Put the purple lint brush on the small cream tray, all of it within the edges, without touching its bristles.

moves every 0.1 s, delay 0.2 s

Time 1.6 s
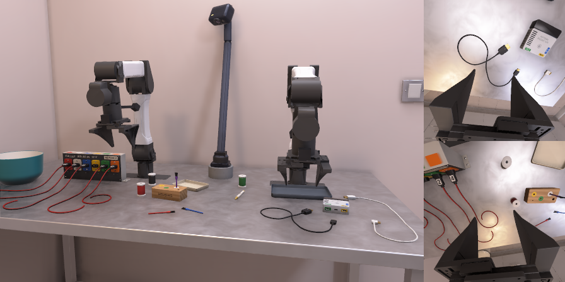C508 R425547530500600499598499478075 L560564469500600501598500479075

hold
L496500502501499500500
L491501505502497501500
L480501510503494502500
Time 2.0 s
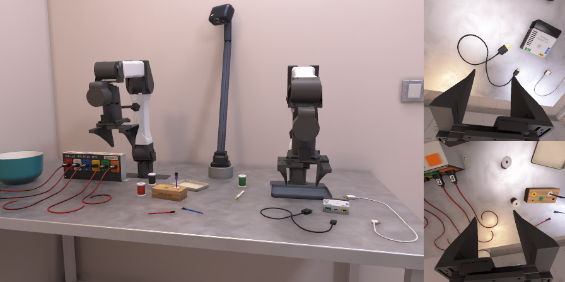C508 R425547530500600499598499478075 L560564469500600501598501479075

L466500516506491503500
L454500523509488503500
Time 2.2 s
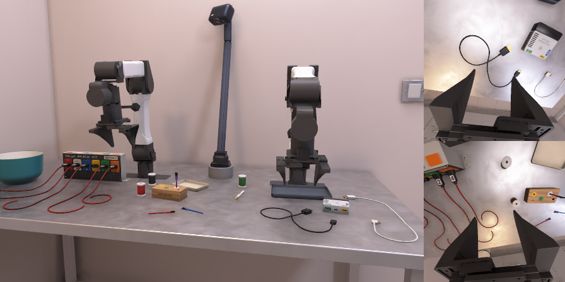C508 R425547530500600499598499478075 L558563470499600502598501482075

L447500526511486504500
L444500526512484505500
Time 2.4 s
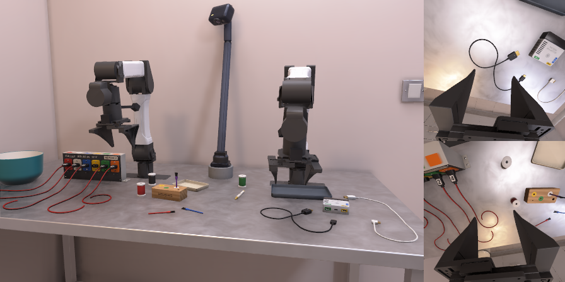C508 R425547530500600499598499478075 L551563474496600506599504488075

L442499526512484505500
L441498527513484505500
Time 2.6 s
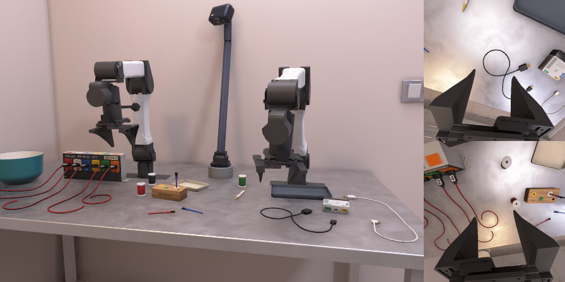C508 R425547530500600499598499478075 L540564479493599513600508499075

L441498529514484505500
L439500529515484505500
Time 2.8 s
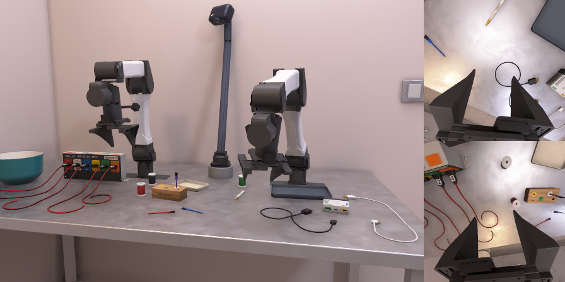C508 R425547530500600499598499478075 L528563483487597519599511511075

L438501529515484504491
L437501529515484504500
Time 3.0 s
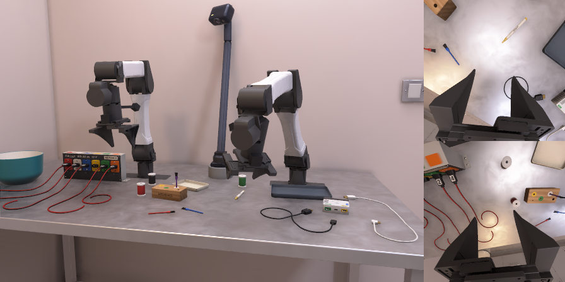C508 R425547530500600499598499478075 L516563489481594527596513523075

L438500530516484504488
L441499529517485504500
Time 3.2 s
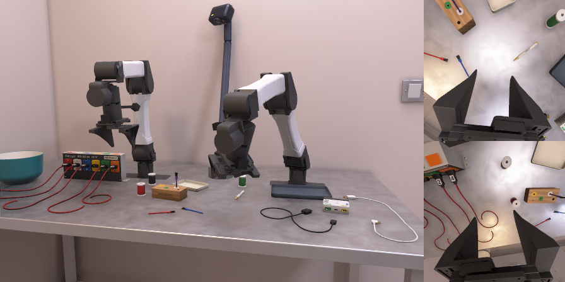C508 R425547530500600499598499478075 L504563495475591534593513535066

L446498527518485504500
L459498521517485504500
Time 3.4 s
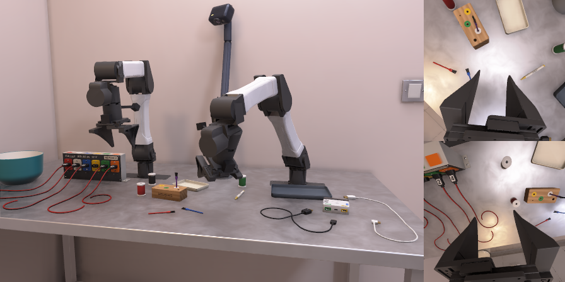C508 R425547530500600499598499478075 L492563500468586540588511546056

L473499515515486503500
L486501510512490501500
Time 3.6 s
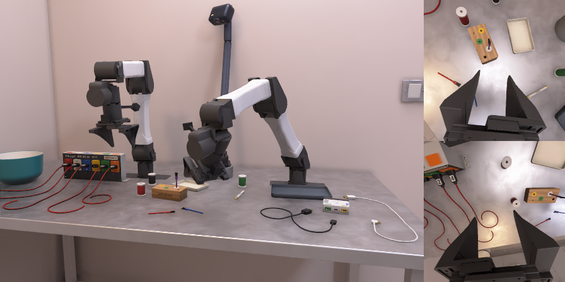C508 R425547530500600499598499478075 L482562505461580546582508556056

L495500504509493501500
L498498501505496502500
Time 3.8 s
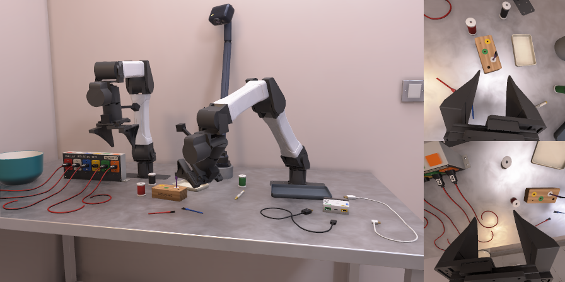C508 R425547530500600499598499478075 L477563507455574550577503564056

hold
hold
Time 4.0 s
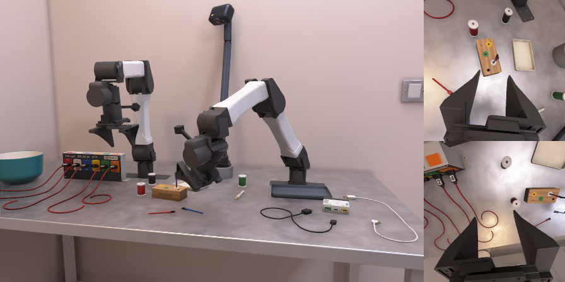C508 R425547530500600499598499478075 L477563508453571552574500567056

L500497501
L499499503499500502500
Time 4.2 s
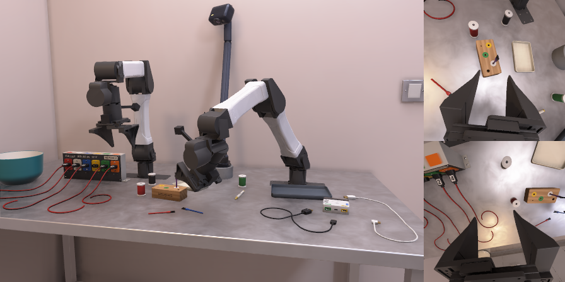C508 R425547530500600499598499478075 L476563508452571552573499568056

L498502504498499504500
L494507508498499506500
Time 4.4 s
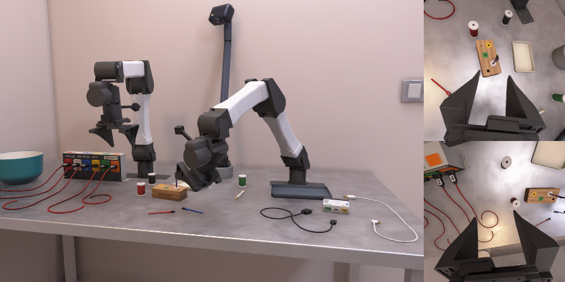C508 R425547530500600499598499478075 L476563509452571552574500568056

L490511512498500507481
L487514515498500505500
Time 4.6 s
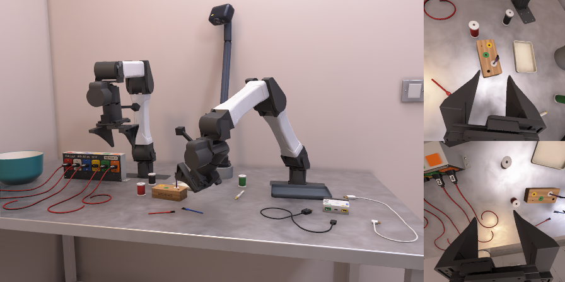C508 R425547530500600499598499478075 L476564509450570551573503568056

L487514515499500503500
L490510512499500502500
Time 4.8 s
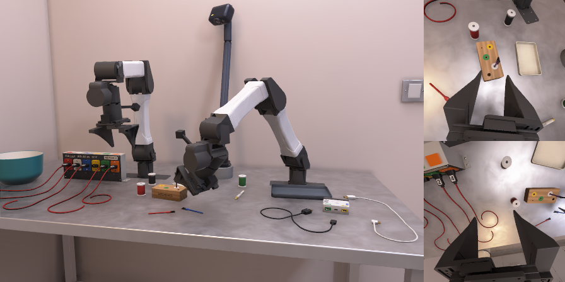C508 R425547530500600499598499478075 L474567511448569550573506568050

L493505507
hold
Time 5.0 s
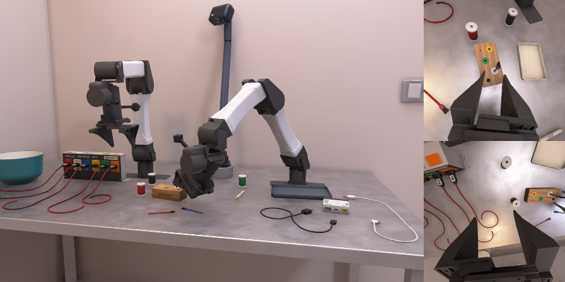C508 R425547530500600499598499478075 L471571514447569549573508568037

hold
hold
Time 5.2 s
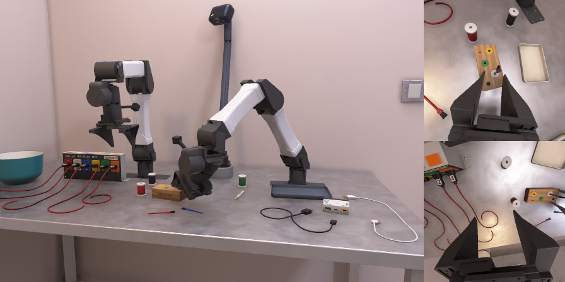C508 R425547530500600499598499478075 L470572515446568549573509568037

L499500504500500500485
L499501506500500500473
L499501505
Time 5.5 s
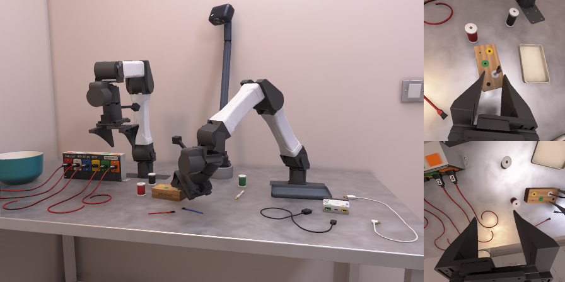C508 R425547530500600499598499478075 L470572515446568549573509568037

L500500503500500500489
hold
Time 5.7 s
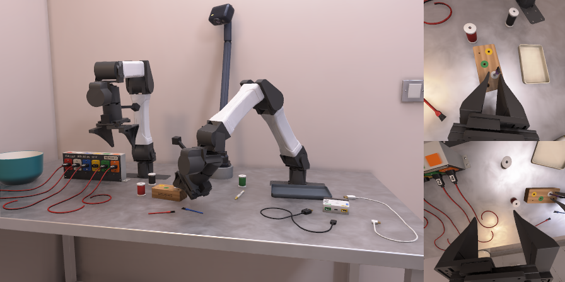C508 R425547530500600499598499478075 L470572516446568549573508568011

hold
hold
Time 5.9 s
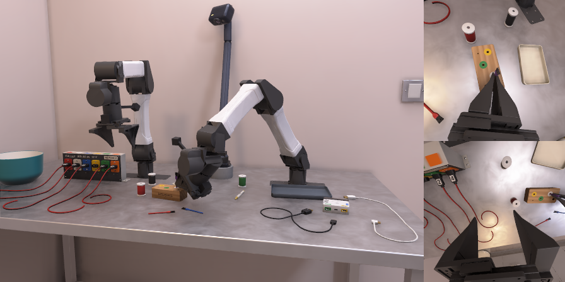C508 R425547530500600499598499478075 L470573517446568550573508568003

L499494500
L499487500
L499476500
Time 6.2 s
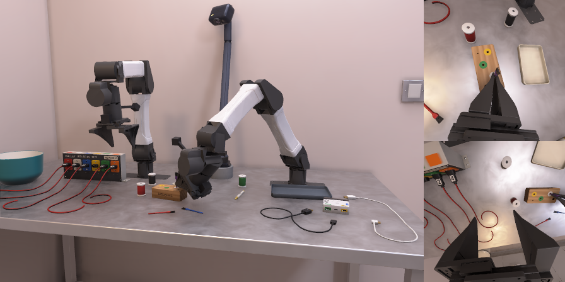C508 R425547530500600499598499478075 L470573517446568550573508568003

L498467501499501501500
L498466501497503502500
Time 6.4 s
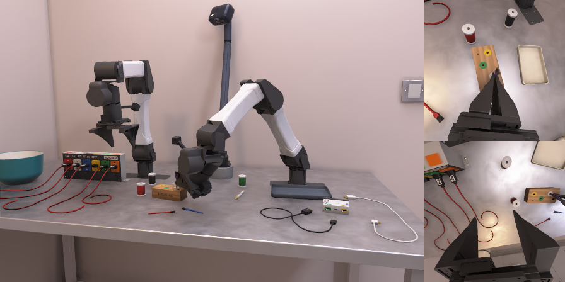C508 R425547530500600499598499478075 L470571517446568550573508568003

L500471501495505504500
L501480502490510507500
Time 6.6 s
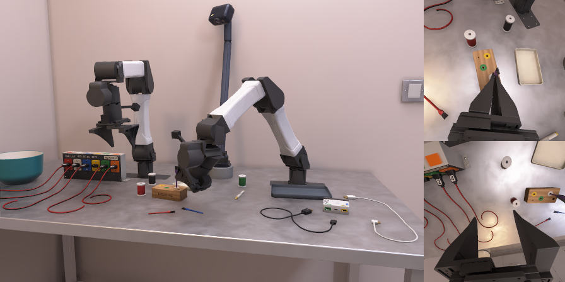C508 R425547530500600499598499478075 L470565517446568550573508568003

L502487505486516511500
L502491507482520514500
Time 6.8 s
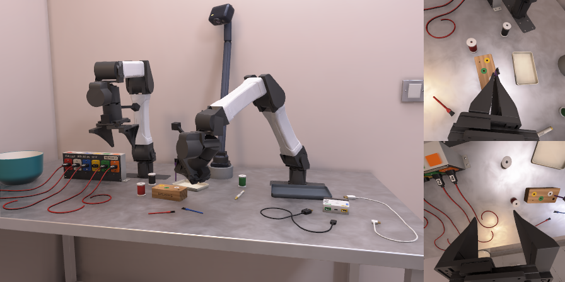C508 R425547530500600499598499478075 L470560517446568550575511565003

L502495510480523515500
L503498513479524516500
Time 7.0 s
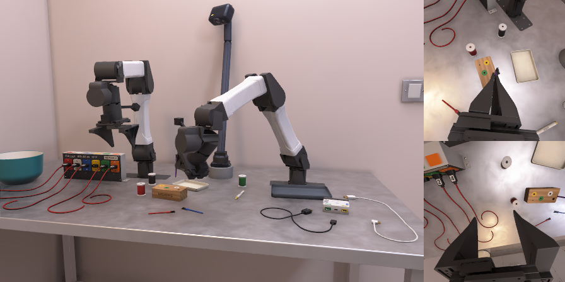C508 R425547530500600499598499478075 L470558518447569549580522556003

L504498514479524516500
L505498514478524516500
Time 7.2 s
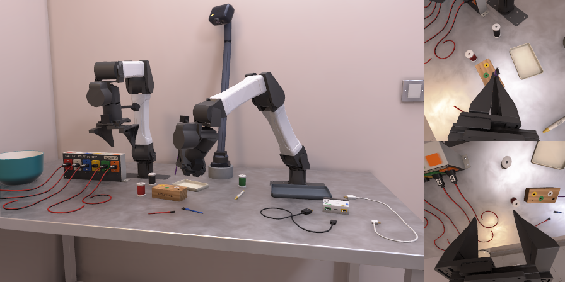C508 R425547530500600499598499478075 L470557520447570548584537540003

L504497515478525516500
L504498516479525516500
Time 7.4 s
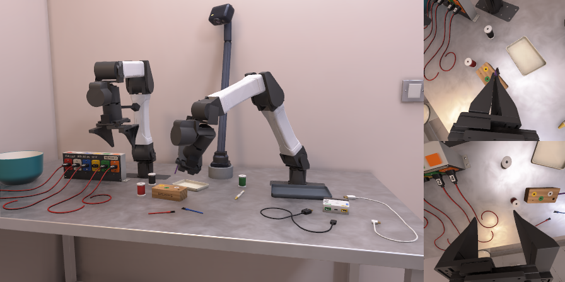C508 R425547530500600499598499478075 L471557522447571547584550520003

L504499516479525517500
L505498515478524517500
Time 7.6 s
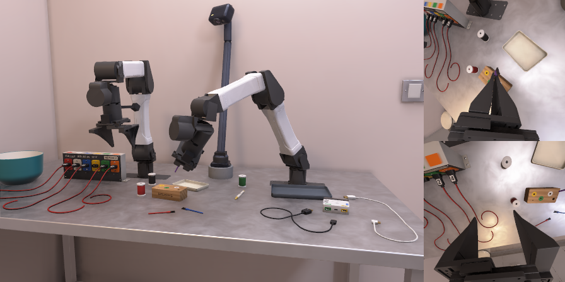C508 R425547530500600499598499478075 L472556525447572545580560498003

L505497515478524517500
L505497515479524517500
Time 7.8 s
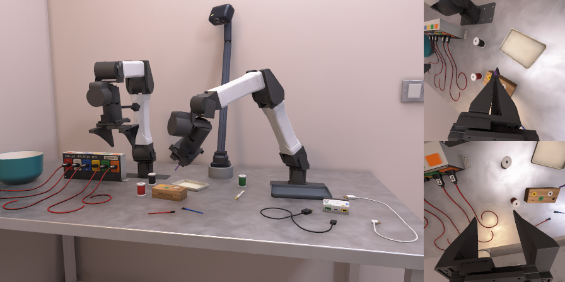C508 R425547530500600499598499478075 L473557529447572544571566476003

L505498515479525517500
L505500515478524516500
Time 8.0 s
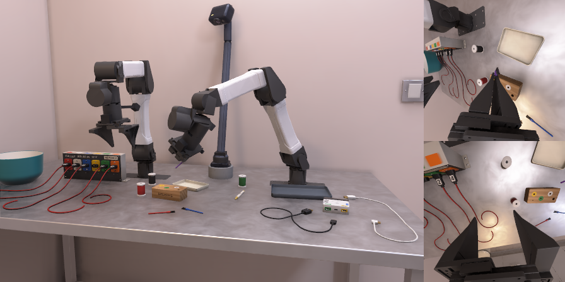C508 R425547530500600499598499478075 L474556532446573542558568455003

L504502515478524516500
L504504516478525517500
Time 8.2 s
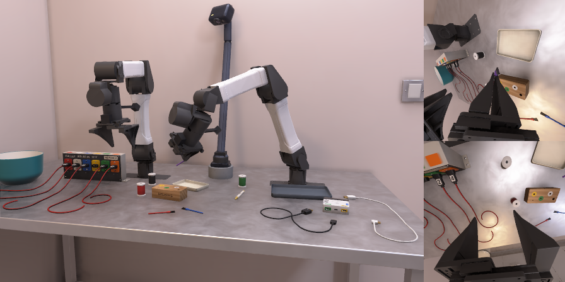C508 R425547530500600499598499478075 L475556535445573541541566437003

L504507515479525517500
L505511515479524517500
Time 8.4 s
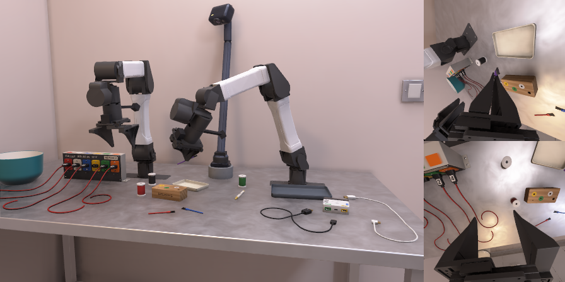C508 R425547530500600499598499478075 L475556538444573540523559423003

L505515514479524517500
L505519513478525517500
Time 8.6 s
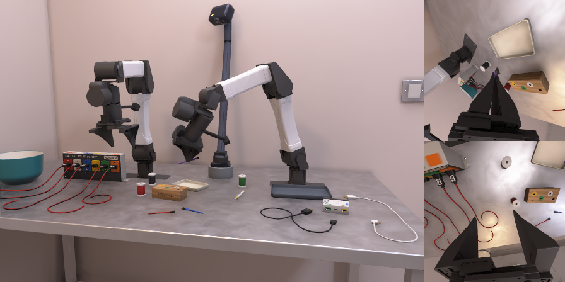C508 R425547530500600499598499478075 L476558541443572539502549413003

L504520510479524516500
L502518507481522515500
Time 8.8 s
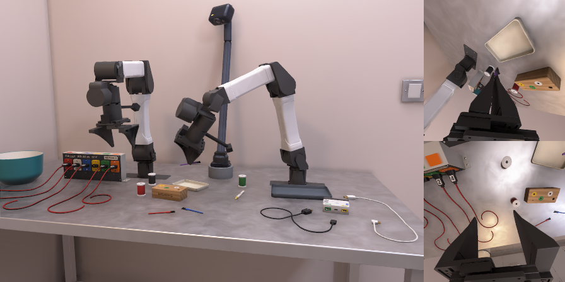C508 R425547530500600499598499478075 L477561544441571539482535408003

L501514505483519513500
L500509503488514510500
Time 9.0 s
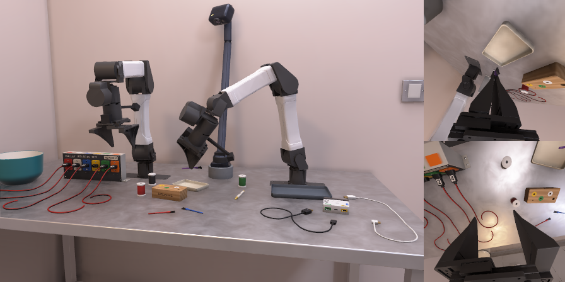C508 R425547530500600499598499478075 L478565546440570538464519409003

L500505501492509507500
L499502499496505504500
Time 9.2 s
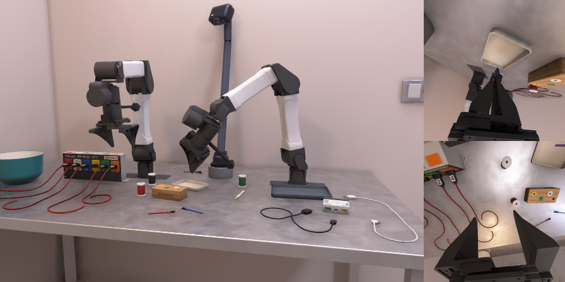C508 R425547530500600499598499478075 L478568547439569538451505413003

L500500500498502502500
hold
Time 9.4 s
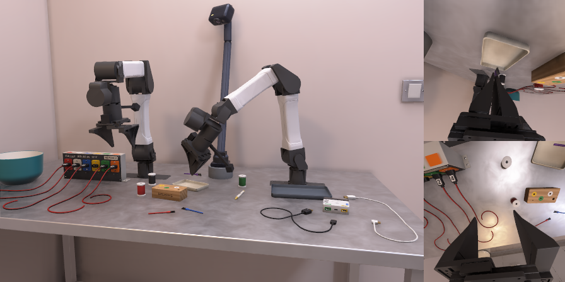C508 R425547530500600499598499478075 L478570547438569538445498416003

hold
L499503500
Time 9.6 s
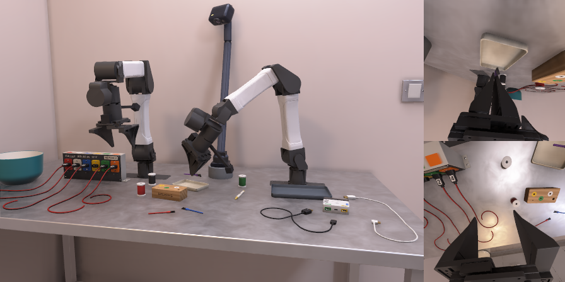C508 R425547530500600499598499478075 L478570547438569539444496417003

L499507500500500502500
L499515499501500502500
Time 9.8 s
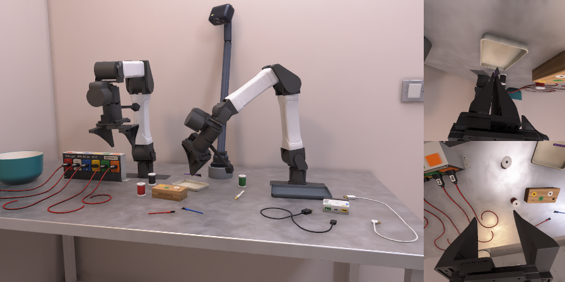C508 R425547530500600499598499478075 L478570547438569539444496417003

L499522501501501502500
L499523501501501501500
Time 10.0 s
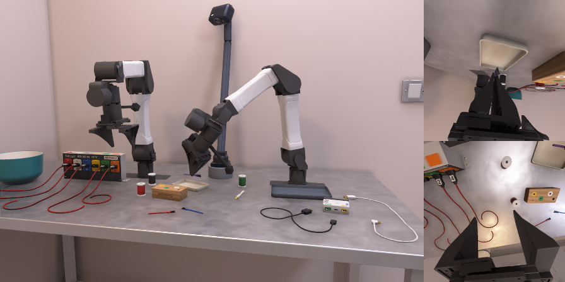C508 R425547530500600499598499478075 L478571547437568538444495417003

L500518500501500501500
L500511500501500501500
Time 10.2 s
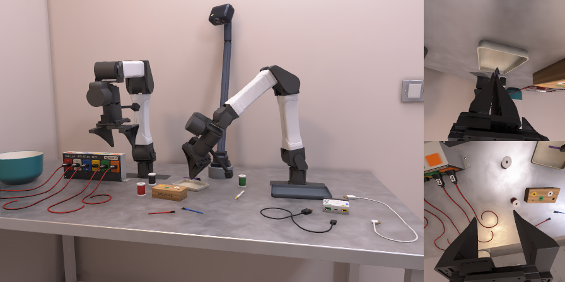C508 R425547530500600499598499478075 L478575547437567539444495417003

L500507500501500500511
L500504501
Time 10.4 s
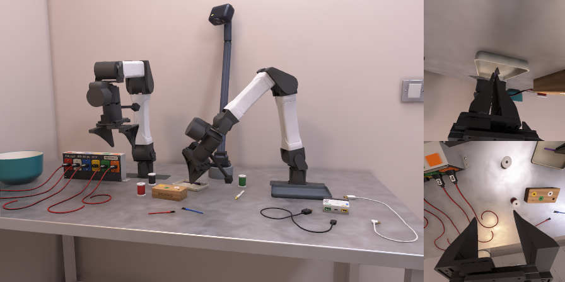C508 R425547530500600499598499478075 L478578547436566539444495417003

hold
hold
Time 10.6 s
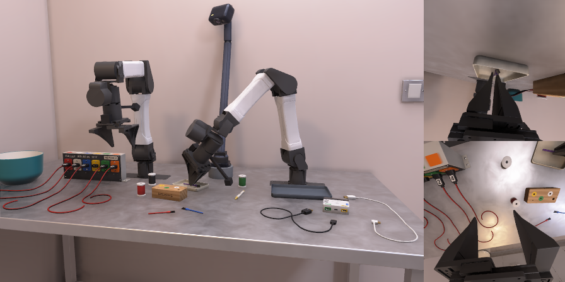C508 R425547530500600499598499478075 L478579547436566540444495417014

hold
L500502500
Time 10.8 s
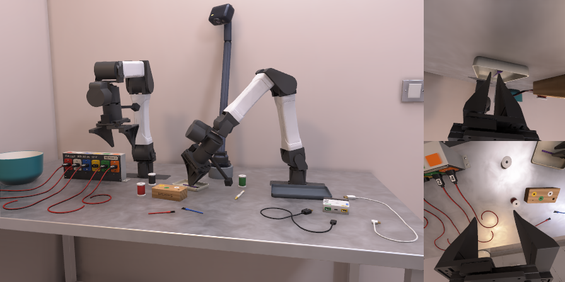C508 R425547530500600499598499478075 L478580547436566540444495417014

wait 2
L502494500501500500513
L505483498501500500540
L513467493500500500540
L520455487500500501540
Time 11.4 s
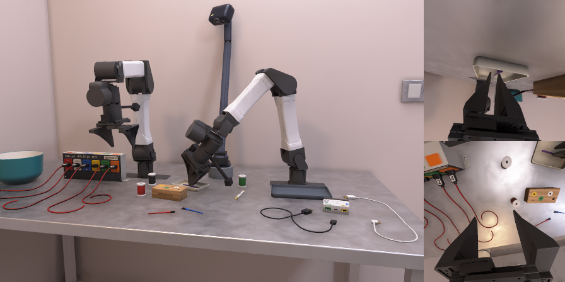C508 R425547530500600499598499478075 L478579547436566540444495417014

L521457486
L517470489
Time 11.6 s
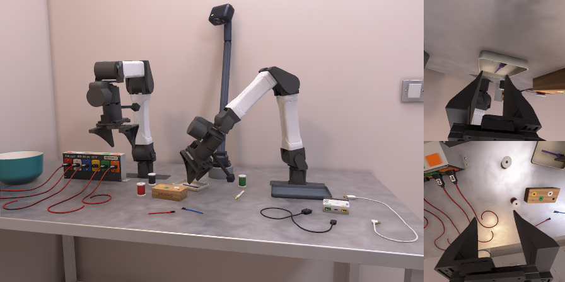C508 R425547530500600499598499478075 L480574546437566540444496417054

L511485494
hold
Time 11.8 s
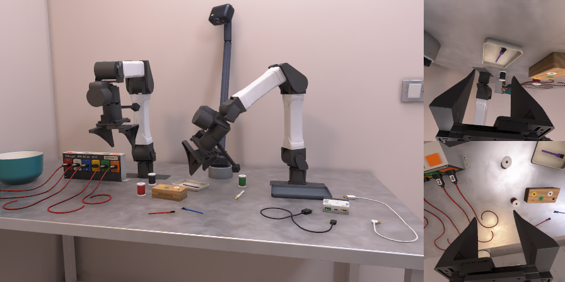C508 R425547530500600499598499478075 L485565543436566540444495417075

hold
hold
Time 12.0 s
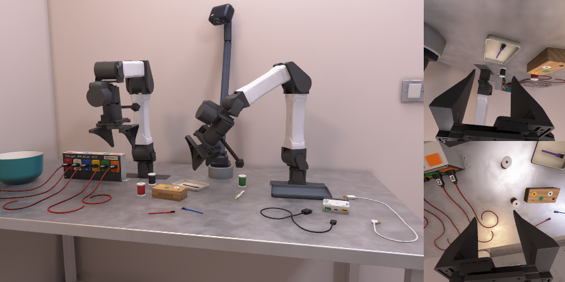C508 R425547530500600499598499478075 L487562542436566540444496417075

hold
hold
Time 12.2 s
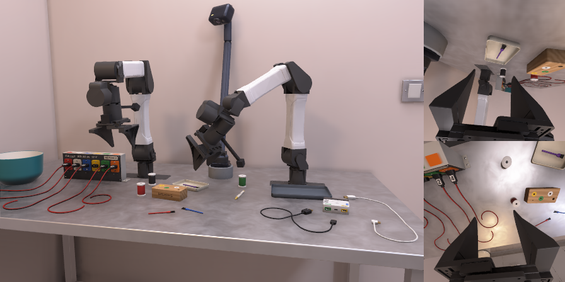C508 R425547530500600499598499478075 L488562542436566540444496417075

hold
hold
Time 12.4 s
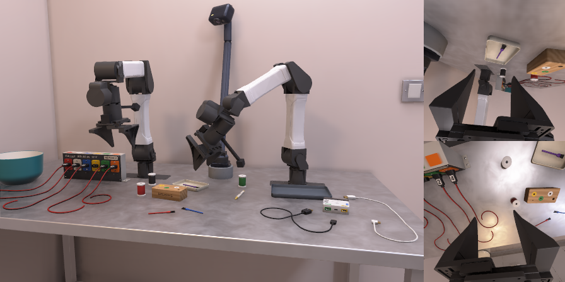C508 R425547530500600499598499478075 L488562542436566540444496417075

hold
hold
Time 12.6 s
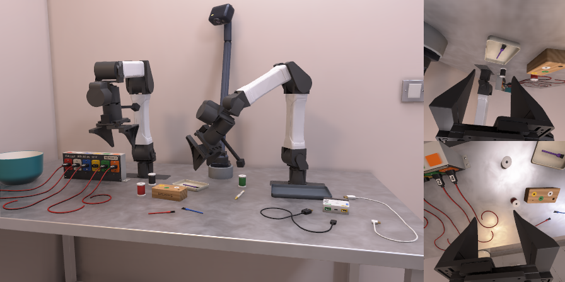C508 R425547530500600499598499478075 L488562542436566540444496417075

hold
hold
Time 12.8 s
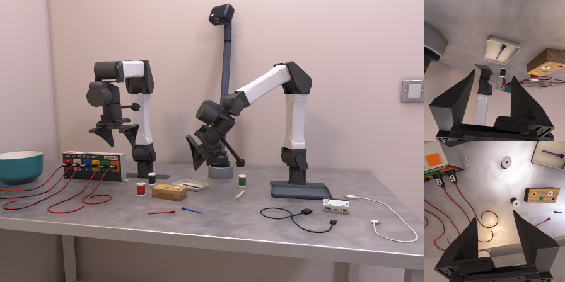C508 R425547530500600499598499478075 L488562542436566540444496417075

done
